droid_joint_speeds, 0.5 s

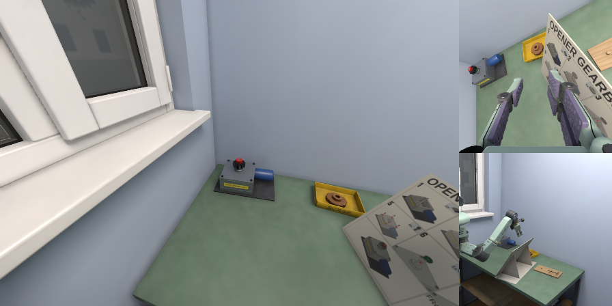R joints 101 92 -42 91 -66 100 24, 562 -358 328, 61 25 -75, -19 -87 -45, 40. Torso joints 605. Base. Camera 242 27 538, 82 26 -51, 30 -95 0

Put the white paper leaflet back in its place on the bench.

[0.05, 0.25, -0.40, -0.99, 0.58, 0.26, -1.29, 0.67, 0.000, 0.000, 0.000, 0.000]
